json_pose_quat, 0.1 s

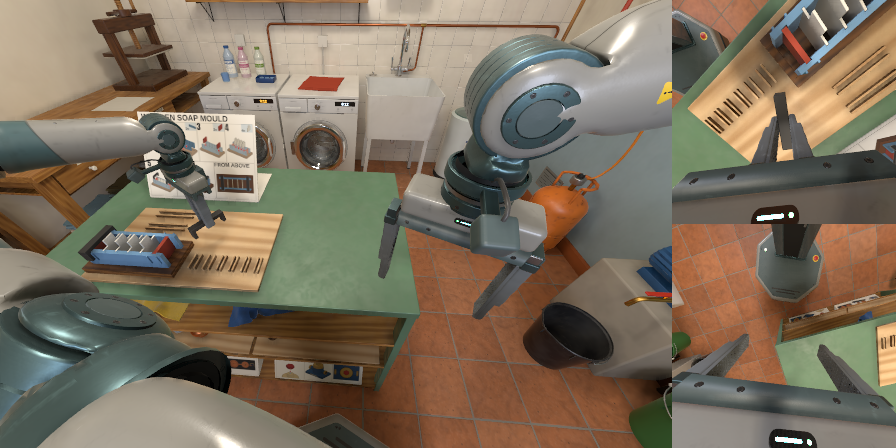R 362 12 1118, 0 0 -100, 0 100 0, 128. L 398 611 949, 1 1 -100, 15 99 1, 19. Camera 126 42 1438, 63 34 -70, 47 -88 0
{"right": {"position": [0.362, 0.012, 1.118], "rotation": [0.001, 0.000, -1.000, 0.001], "gripper": 0.128}, "left": {"position": [0.398, 0.611, 0.949], "rotation": [0.002, 0.074, 0.997, 0.004], "gripper": 0.019}}

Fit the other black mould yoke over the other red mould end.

{"left": {"position": [0.331, 0.644, 0.968], "rotation": [0.001, -0.096, 0.995, 0.004], "gripper": 0.000}}
